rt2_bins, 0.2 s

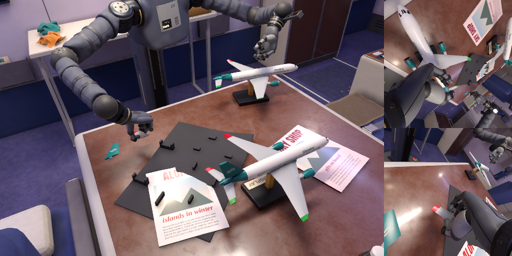R 462 -449 790, 7 3 -100, -14 99 2, 12, tips 16 28 107, 17 64 108, 6 45 64, -10 43 57, -22 41 52. L 554 93 953, -12 -99 -8, -27 -4 96, 16, tips 15 -32 124, 24 -62 125, 6 -62 126, -10 -41 66, -21 -39 59. Base. Camera 1184 -828 1444, -59 51 -62, 69 72 -7

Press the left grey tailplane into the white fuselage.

0 144 153 150 131 118 110 255 128 128 128 128 128 128 128 128 128 128 128 128 128 128 128 134 94 133 124 122 123 213 128 128 128 128 128 128 128 128 128 128 128 128 128 128 128 128 128 128
